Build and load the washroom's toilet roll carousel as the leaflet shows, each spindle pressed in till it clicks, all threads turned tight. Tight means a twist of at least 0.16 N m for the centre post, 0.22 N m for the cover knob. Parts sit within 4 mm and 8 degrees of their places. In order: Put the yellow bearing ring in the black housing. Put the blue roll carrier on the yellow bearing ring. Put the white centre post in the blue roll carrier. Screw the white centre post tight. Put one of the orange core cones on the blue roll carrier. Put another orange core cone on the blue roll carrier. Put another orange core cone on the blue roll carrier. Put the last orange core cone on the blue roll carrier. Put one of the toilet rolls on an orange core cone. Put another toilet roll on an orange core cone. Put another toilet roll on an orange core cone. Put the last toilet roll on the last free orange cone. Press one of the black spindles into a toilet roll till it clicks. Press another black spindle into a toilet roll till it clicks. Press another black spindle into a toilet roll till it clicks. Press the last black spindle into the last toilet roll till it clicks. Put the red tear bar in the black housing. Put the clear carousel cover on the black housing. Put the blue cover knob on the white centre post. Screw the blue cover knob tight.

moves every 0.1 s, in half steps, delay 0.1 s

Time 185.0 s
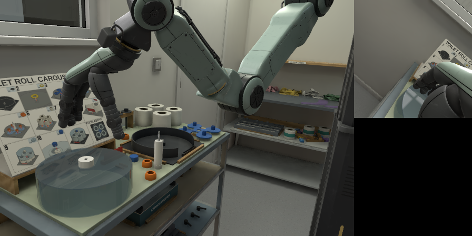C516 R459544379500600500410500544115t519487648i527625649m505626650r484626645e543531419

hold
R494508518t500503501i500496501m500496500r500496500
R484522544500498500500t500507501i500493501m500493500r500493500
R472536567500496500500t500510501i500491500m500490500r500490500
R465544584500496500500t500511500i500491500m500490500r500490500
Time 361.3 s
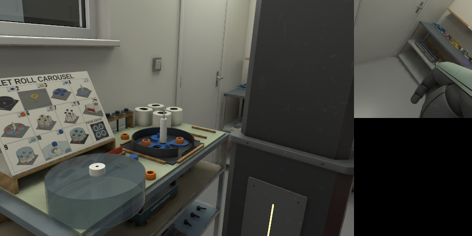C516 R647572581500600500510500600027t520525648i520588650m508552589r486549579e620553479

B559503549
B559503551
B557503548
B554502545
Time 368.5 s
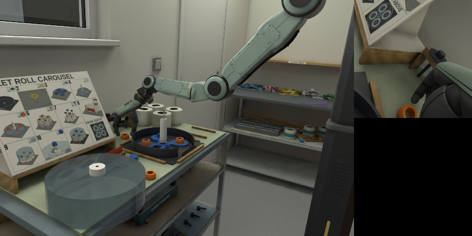C516 R445609553500600500401500485027t520525648i520588650m508552589r486549579e546543515

hold
hold
Rt500501500
Rt500504500i500496500
hold
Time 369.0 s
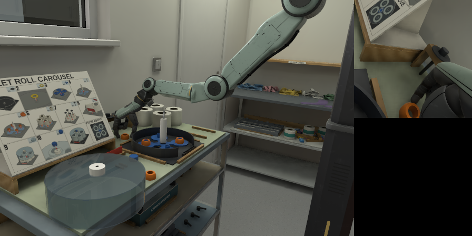C516 R445611553500600500401500485025t520526648i520587650m508552589r486549579e546543515

Rt500504500i500496500
Rt499503500i500496500
Rt500499500i500499500
Rt500504499i500495499m500500499
Rt501512497i501488497m500500496r500500497
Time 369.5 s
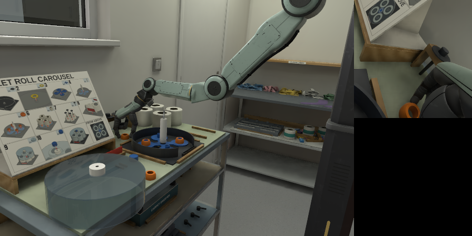C516 R445611553500600500401500485022t520528649i520584650m508552589r486549579e546543515

R500496500t501518496i502484496
R500478500m500500496r500500496
R504454500500502500500i502484496m500500496r500500497
R514434499500506500500m500500496r500500497
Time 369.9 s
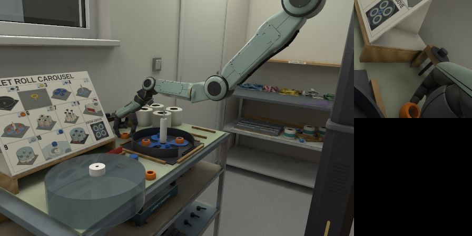C516 R445607553500600500401500485018t519530648i520583649m508552585r486549575e547544514

R526426499500512500500t502516496m500500496r500501497
R542436499500520500500m500500496r500501497
R556452500498526499500
R566468499498532499500m500500497r500501497
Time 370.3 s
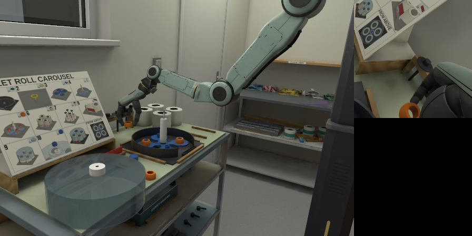C516 R453593552499600500400499497018t520530648i520583649m508552579r486550572e555550510

R570480499499534497500
R573492499499534497500m500501498r500501497
R573500499501536498500
R573508499501536498500
